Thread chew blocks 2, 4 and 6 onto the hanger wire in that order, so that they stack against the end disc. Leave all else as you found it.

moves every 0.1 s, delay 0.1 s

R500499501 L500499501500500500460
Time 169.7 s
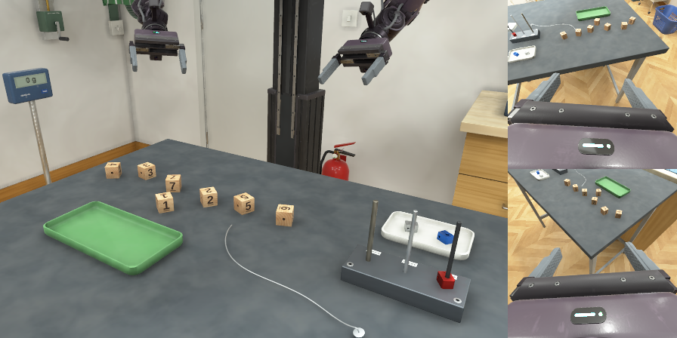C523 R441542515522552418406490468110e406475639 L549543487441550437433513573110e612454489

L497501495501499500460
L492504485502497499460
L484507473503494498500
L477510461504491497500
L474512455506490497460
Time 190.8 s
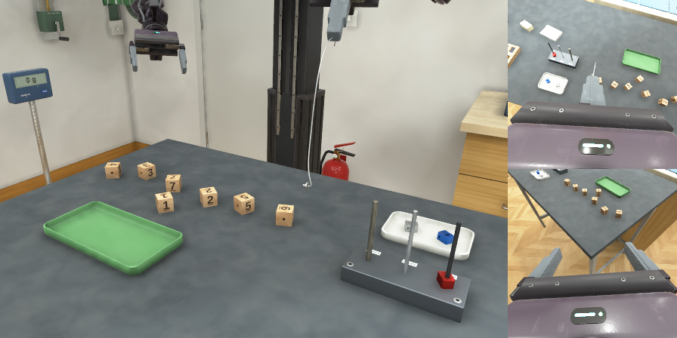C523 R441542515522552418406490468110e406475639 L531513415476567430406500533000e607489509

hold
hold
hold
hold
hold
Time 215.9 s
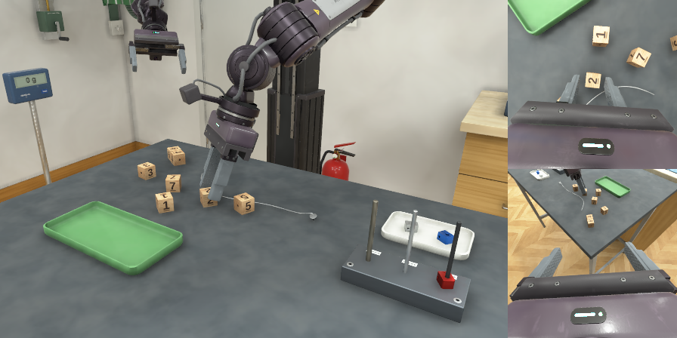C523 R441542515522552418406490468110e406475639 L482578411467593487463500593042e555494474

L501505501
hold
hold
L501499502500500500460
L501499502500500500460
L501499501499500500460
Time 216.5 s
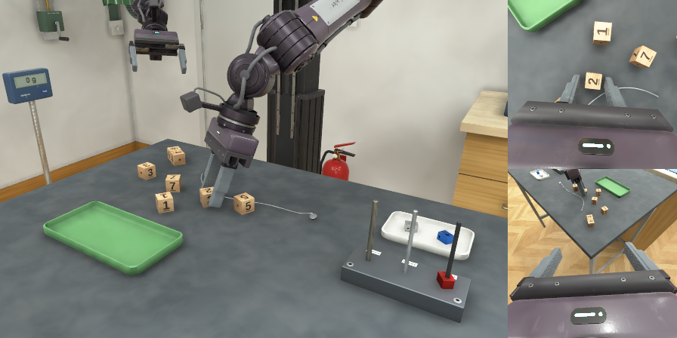C523 R441542515522552418406490468110e406475639 L482580411467594487463500593042e554495474

hold
hold
L501499501500500500467
hold
hold
hold
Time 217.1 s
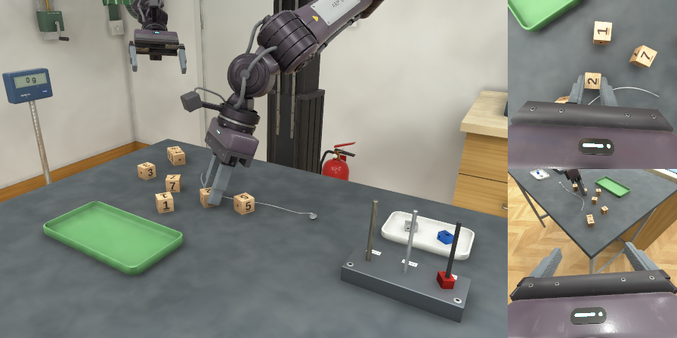C523 R441542515522552418406490468110e406475639 L482580411467593486463500593024e554495475

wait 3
L500490501
L500481502500501500500
L499477506500505500500
L496478512500511500500
L492486519501519500500
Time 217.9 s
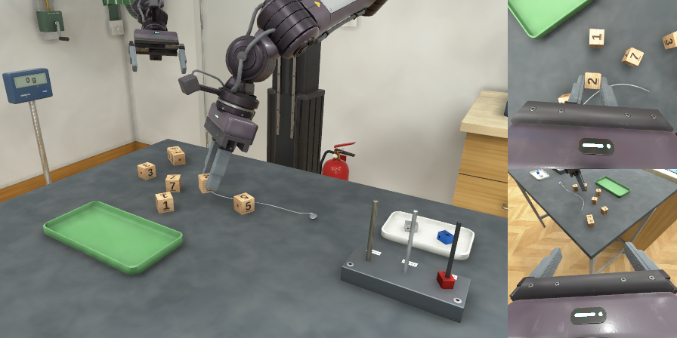C523 R441542515522552418406490468110e406475639 L481572413466593488468501595024e557494474

L489495524501525500500
L487500526500527500500e487498498
L488500527500527500500
L489500527500528500500
L489500527500528500500e485487489
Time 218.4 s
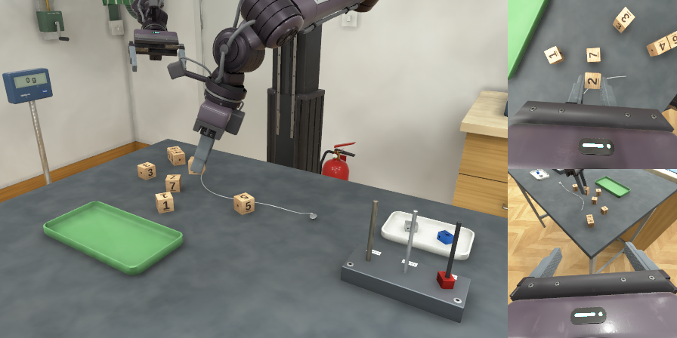C523 R441542515522552418406490468110e406475639 L475570426465593505515500599024e554492472

L489500527500527500500e484482486
L491500526501527500500e481481488
L491500525501525500500e479482490
L491499522500523500500e479478489
L492499521500522500500e477472487
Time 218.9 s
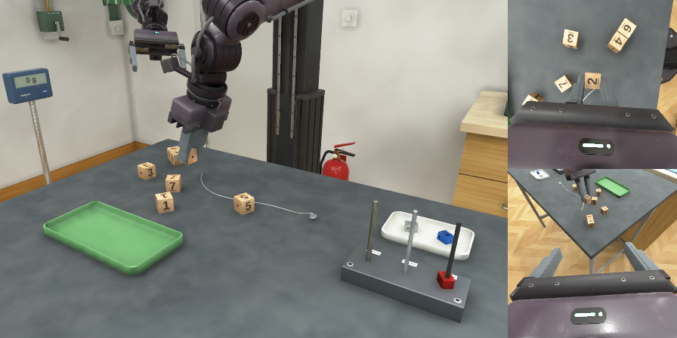C523 R441542515522552418406490468110e406475640 L469571440472593522561500579024e546484466

L493500521500522500500e474469489
L494500521500522500500e472471493
L496500518500519500500e474477496
L498500513500514499500e479483500
L501500507500507499500
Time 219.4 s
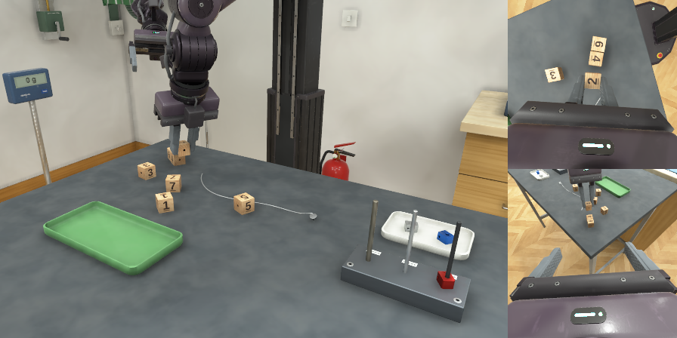C523 R441542516522552418406491468110e406475640 L464571450482593531587500550024e534469461

L502500503500502500500
hold
hold
hold
L501500501
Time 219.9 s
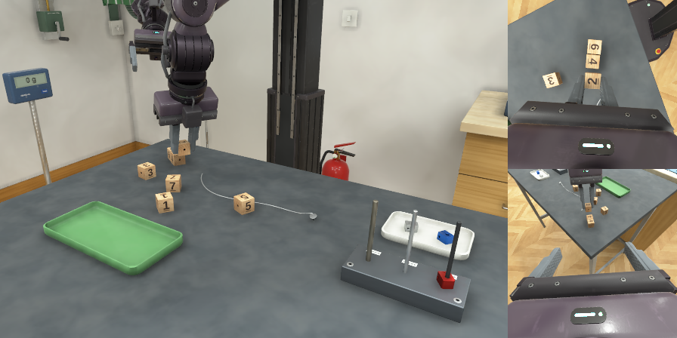C523 R441542515522552418406490468110e406475640 L464572451483593532589500546024e532467461

L500506501
L500512502
L500515502e488505506
L500514502e487503505
L499509502e490502504
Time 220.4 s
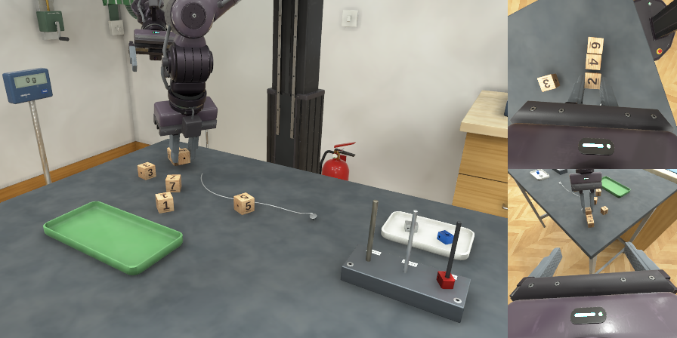C523 R441542515522552418406490468110e406475640 L464577451484593532589500546024e529469462

L499505503e493501503
hold
L502499502
L502499501
hold
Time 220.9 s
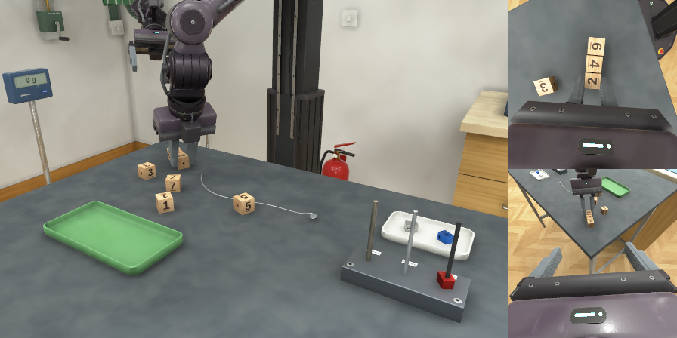C523 R441542516522552418406490468110e406475640 L463580452483593532589500546024e527469463

hold
L500500503
L499500505500500500511
L499500504
hold
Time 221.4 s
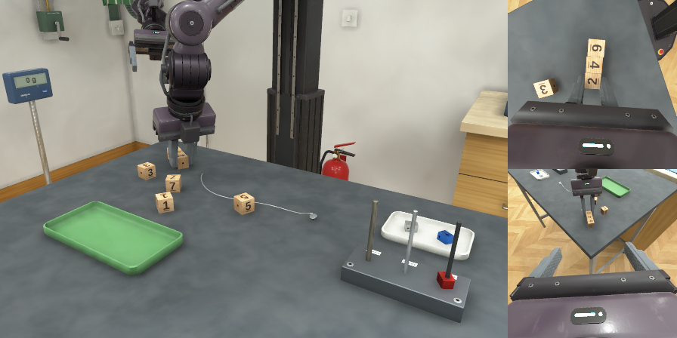C523 R441542516522552418406491468110e406475640 L463580453483593532589500546024e527469463

hold
hold
hold
L503496497e497495500
L506492492500500500495e498491498
L510489486e499488496
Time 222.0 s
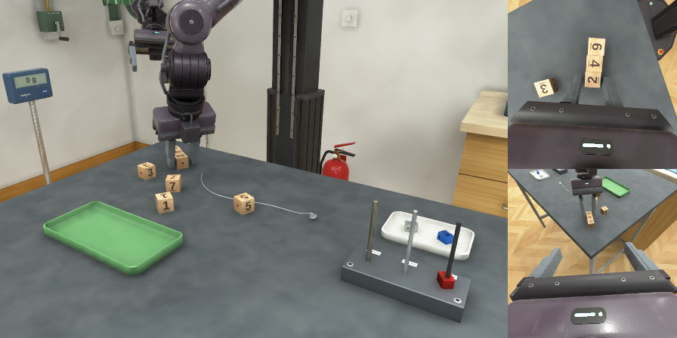C523 R441542516522552418406491468110e406475640 L463580452484593532589500546035e526468463

L514489481501501501489e500490497
L516490476502501502500e499495498
L518493474503502502494
L519494475504502502500
L518495476504502502500
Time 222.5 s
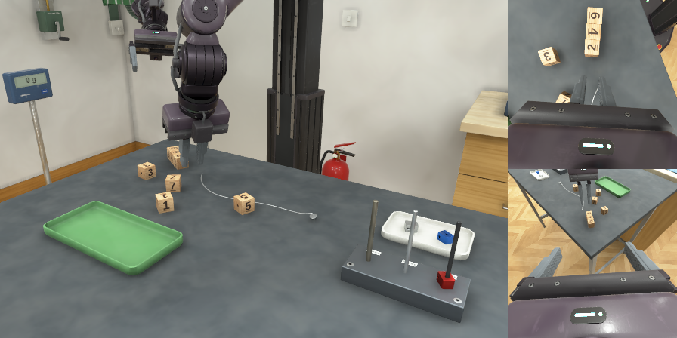C523 R441542515522552418406491468110e406475640 L471574439482592536590500544020e527464461

L514496482503502501500
L510496488
L505497495
hold
hold
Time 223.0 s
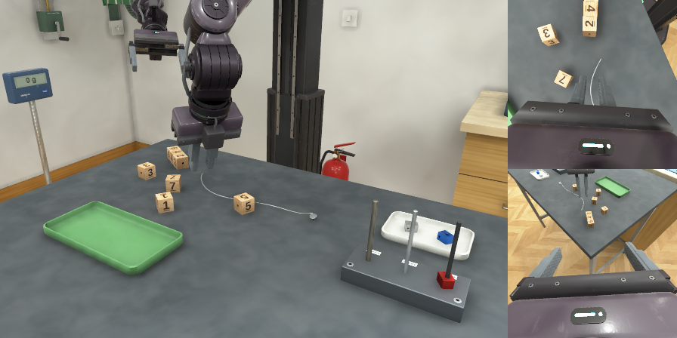C523 R441542515522552418406490468110e406475640 L476573432482590540591500543020e524466463

hold
hold
L501506503500498500496e498504502
L500513504499496500500e499507502
L500515504
L500513504499498500500
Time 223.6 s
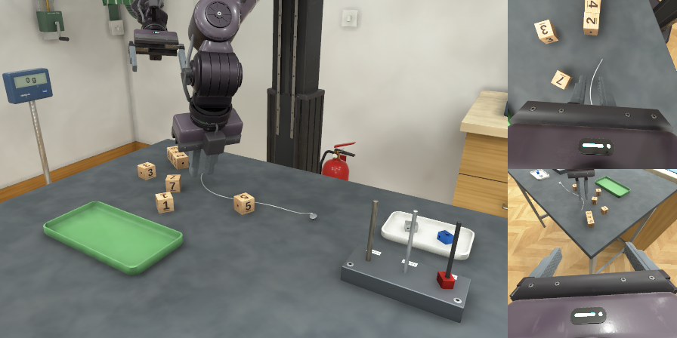C523 R441542515522552418406490468110e406475640 L476577432481590538589500546020e524467463

L500510503
L500507502
L501504501
hold
L502502501500500500483
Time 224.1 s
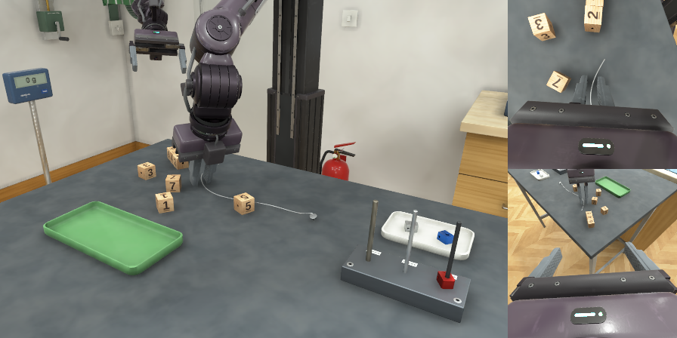C523 R441542516522552418406490468110e406475639 L475581433480591538588500547017e522471466

hold
hold
hold
hold
hold
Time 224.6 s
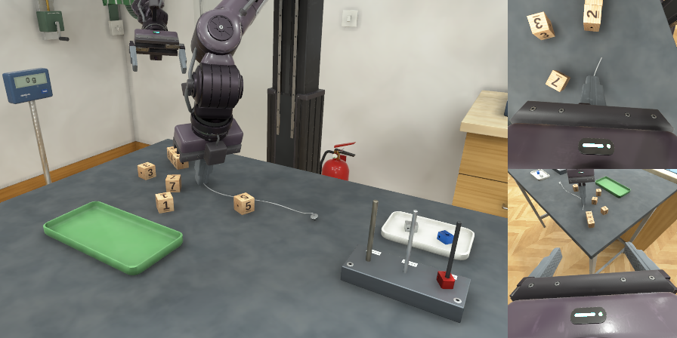C523 R441542516522552418406490468110e406475639 L476581433480590538588500547000e522472466

hold
hold
hold
L499500503500497501500
L498498505500492501500
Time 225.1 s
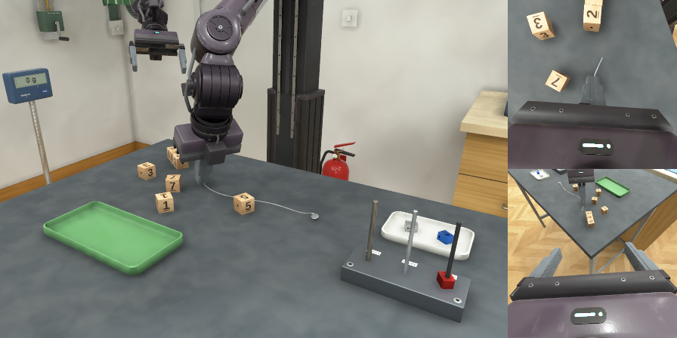C523 R441542516522552418406490468110e406475639 L476581433480590538588500547000e522472466

L497496507502488502500
L497494508502485502500
L497494508502483502500
L496494507502483502500
L497496507502485502500
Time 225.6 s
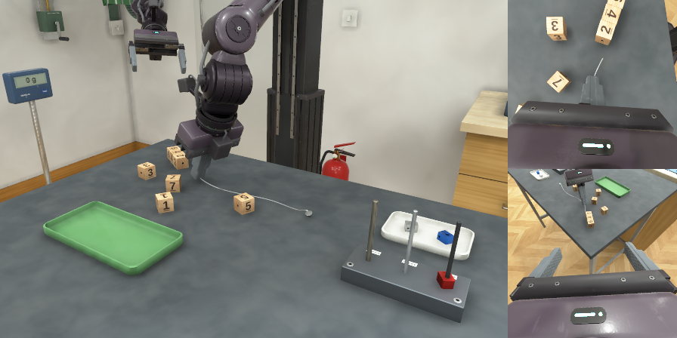C523 R441542515522552418406491468110e406475640 L473579435470589534575500566000e534468461

L497497507502488502500
L497499507501493501500
L497499506
hold
hold
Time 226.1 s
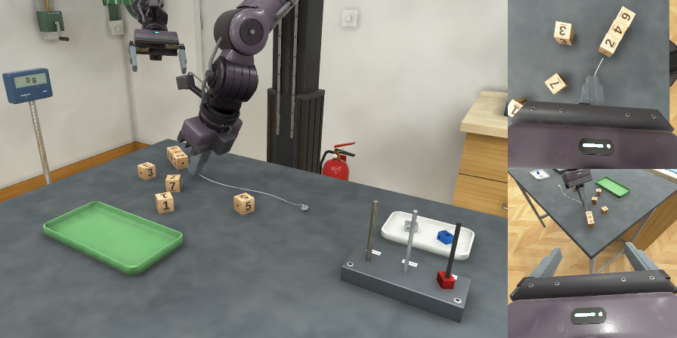C523 R441542515522552418406490468110e406475640 L471579439462587530562500578000e542469459

hold
hold
hold
L500499502
L498499504
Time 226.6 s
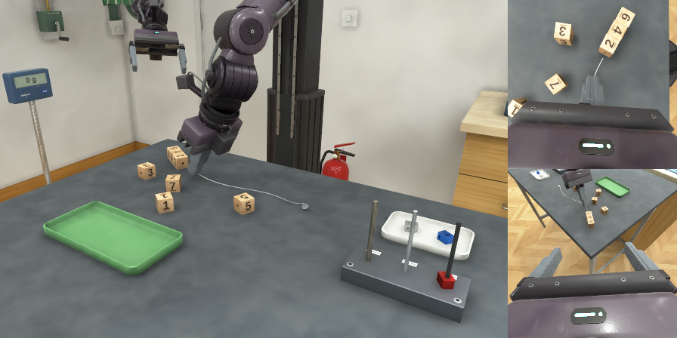C523 R441542515522552418406490468110e406475639 L471578439462587530562500578000e542469459

L498499505
L498499505
L498499505
L498499506
L499500506
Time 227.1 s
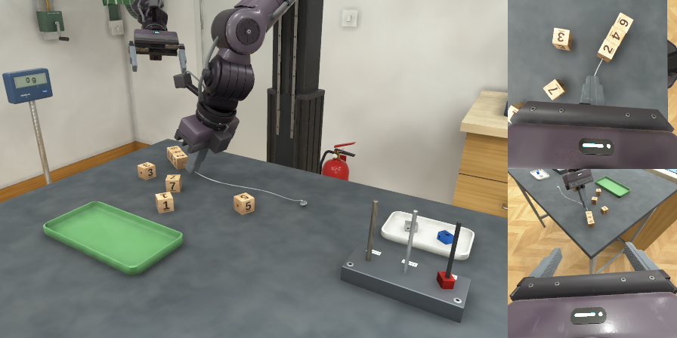C523 R441542515522552418406490468110e406475640 L469578441462587530562500578000e542469459

L499500505
L500499504
hold
hold
L501499500
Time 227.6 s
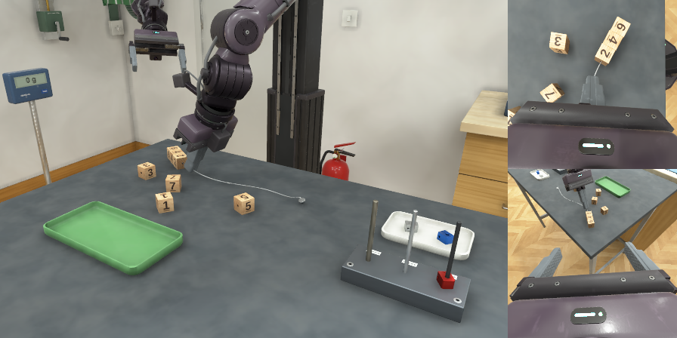C523 R441542515522552418406490468110e406475640 L469578443462587530562500578000e543469459

hold
L500499503
L499499505
L498499506500501500500
L497499508500502500500
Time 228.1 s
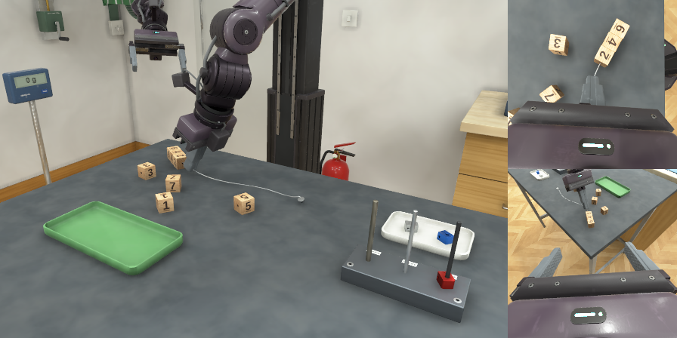C523 R441542515522552418406490468110e406475640 L468578443462587530562500578000e543469459

L496499509
L496499509499501500500
L497499508499501500500
L498499505
L499499503500501500500
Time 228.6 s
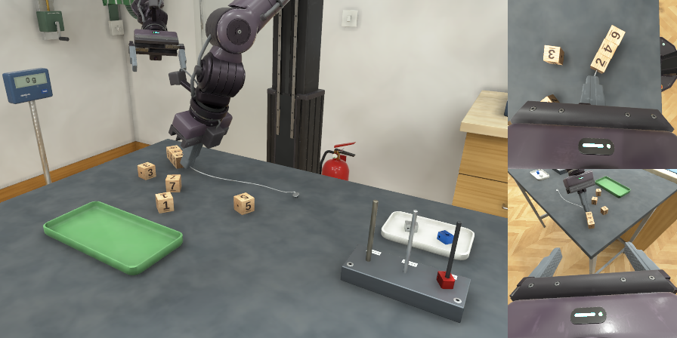C523 R441542515522552418406490468110e406475640 L466578447463588530564500577000e542468459

hold
hold
hold
hold
L502499500
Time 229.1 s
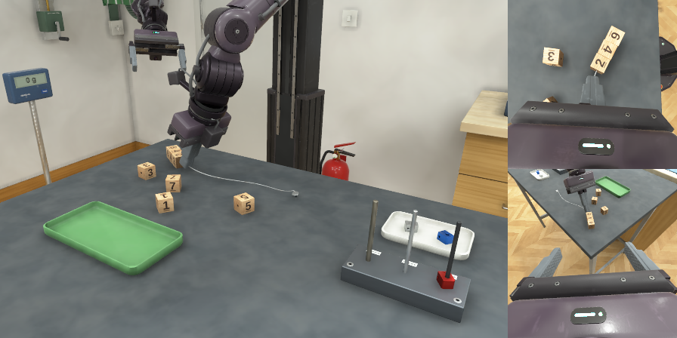C523 R441542515522552418406491468110e406475640 L466578448463588531565500576000e542468459

hold
L502499499499501499500
L501499500498502499500
L499498503499502499500
L499499505
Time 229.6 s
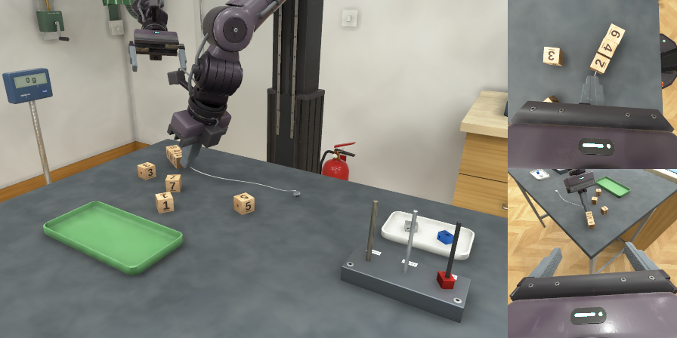C523 R441542515522552418406490468110e406475640 L466578447465589530566501575000e541468459

L499499505
L499499506
hold
hold
hold
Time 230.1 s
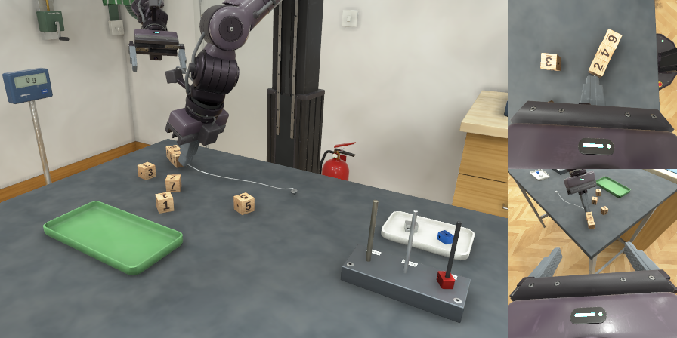C523 R441542515522552418406490468110e406475640 L465578449465589531567500575000e540468459

hold
hold
L501500501500500501512
hold
L501499501500500500500
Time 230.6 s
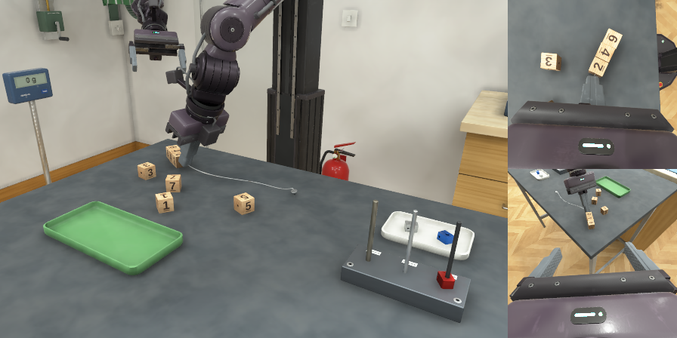C523 R441542515522552418406490468110e406475640 L465578449465588531567501575000e541468459

hold
hold
hold
hold
L503497499
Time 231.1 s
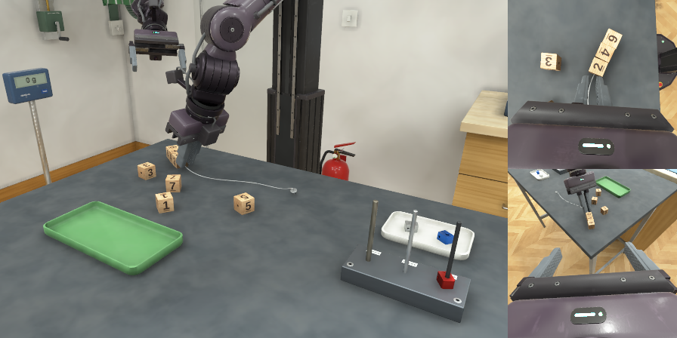C523 R441542515522552418406490468110e406475640 L465578449465589531567500575012e541468459

L507493495500500500504
L513491491500497500500
L518490488500492500504
L521492484500488500500
L523495483501484501500
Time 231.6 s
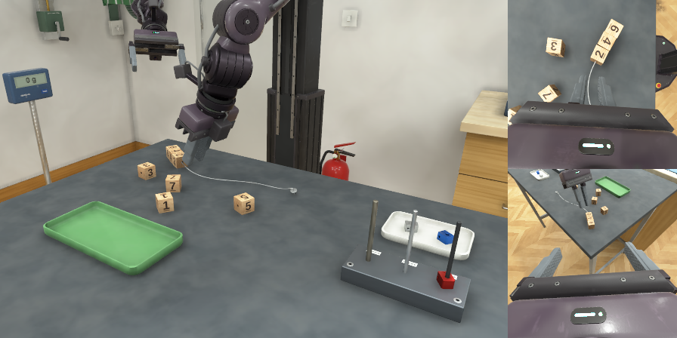C523 R441542515522552418406491468110e406475640 L470575445464589529562500578020e547466458

L521497486501485501500
L516498490500488500500
L508498494500493500500
L504499499500497500500
hold
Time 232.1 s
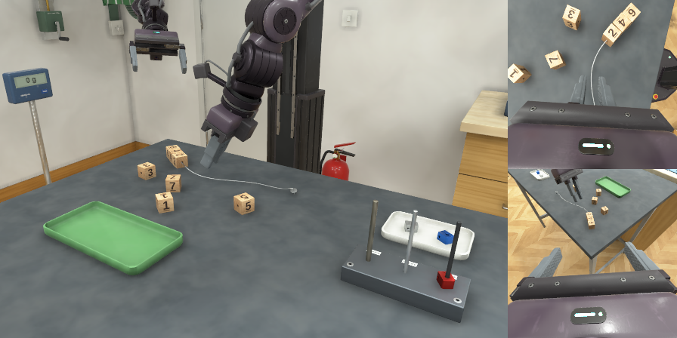C523 R441542515522552418406490468110e406475639 L479573438457588520542500591020e559465458

hold
L500500501500500500496
L498505502500496500500
L496511503500492500500
L496514503500493500500
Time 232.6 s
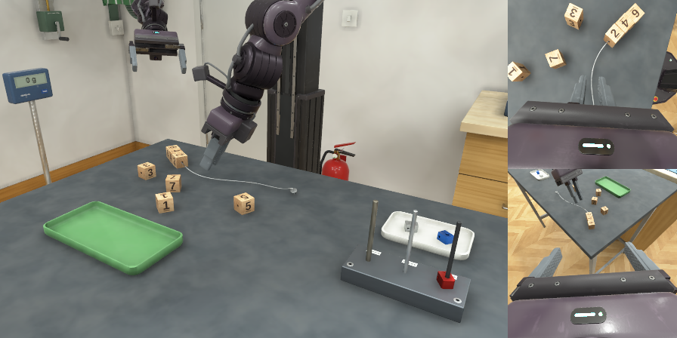C523 R441542515522552418406490468110e406475639 L478575438457588518538500593020e559466459

L498513501
L499510501
L501507501
L501503501
L501502500
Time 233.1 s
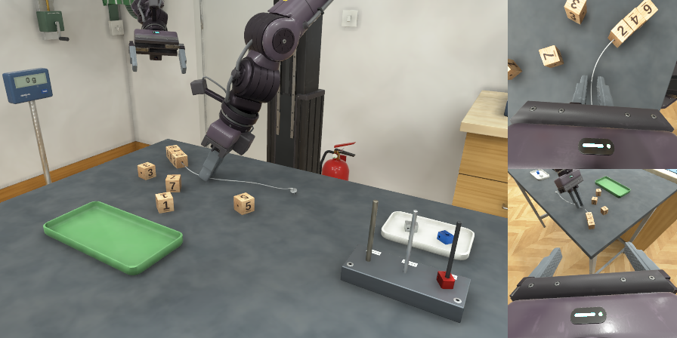C523 R441542515522552418406490468110e406475639 L477581439456588516534500594016e557470460

hold
L501502501500499500484
hold
hold
hold
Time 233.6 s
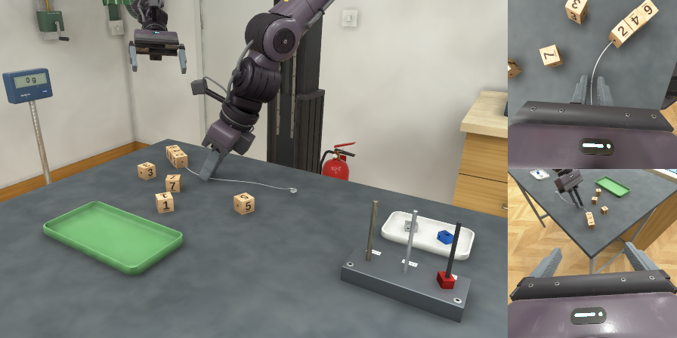C523 R441542516522552418406490468110e406475639 L477581439455588516533500594016e557470460

hold
hold
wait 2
L498502502
L497501505
L494500508500501500500
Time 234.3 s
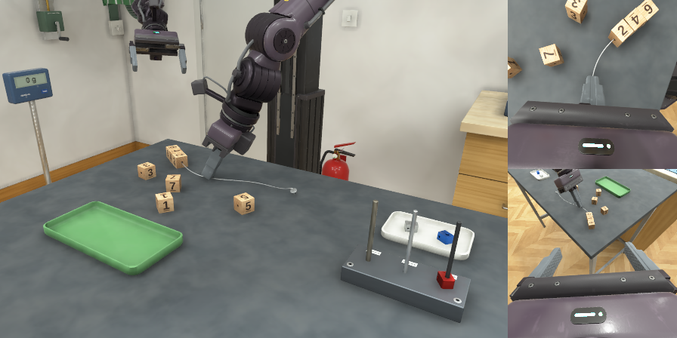C523 R441542516522552418406490468110e406475639 L478581439456588516533500595000e557470460

L490498511500503500500
L489497512500505501500
L490496510500505501500
L494496507500504500500
L497497505500504500500
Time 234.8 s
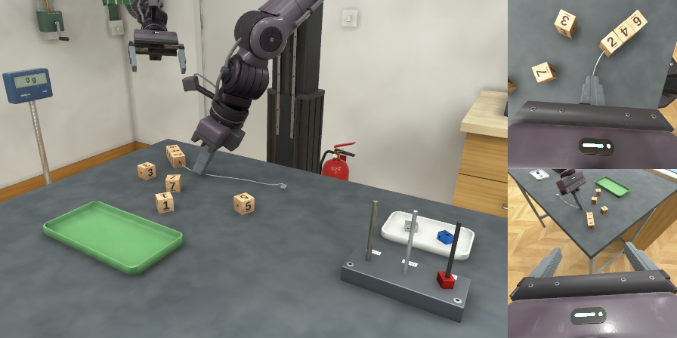C523 R441542515522552418406491468110e406475640 L472580443456588519539500592000e555470459

L499498503
hold
hold
hold
L498499501500502500500
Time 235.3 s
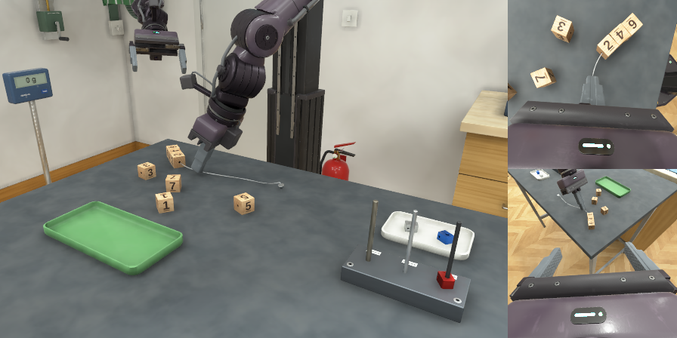C523 R441542515522552418406490468110e406475639 L472579444457588520541500591000e553469459

L496498502499505500500
L494497504499508500500
L492497505500510500500
L491498507500512500500
L491499508500513500500
